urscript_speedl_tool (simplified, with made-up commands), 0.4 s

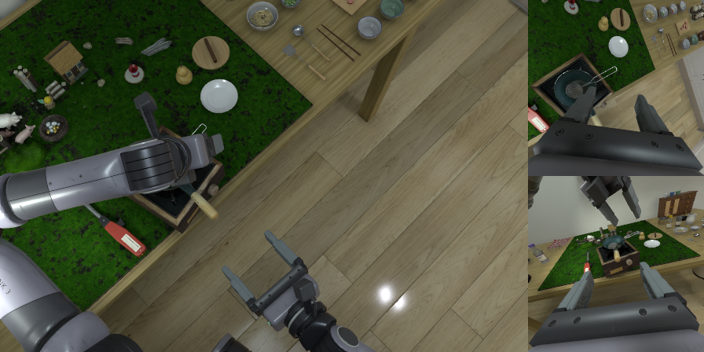R -19 903 151, -63 26 73, 76 1 65, 82. L -114 862 330, 18 87 46, 96 -26 12, 70. Camera 1058, 0 95 31, 100 0 0

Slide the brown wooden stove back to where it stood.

right: speedl(in_tool([0.008, -0.001, -0.100, 0.00, 0.00, 0.00]), a=5)
right: rq_move(21)
left: speedl(in_tool([-0.052, 0.004, -0.001, 0.28, -0.29, -0.59]), a=5)
left: rq_move(44)
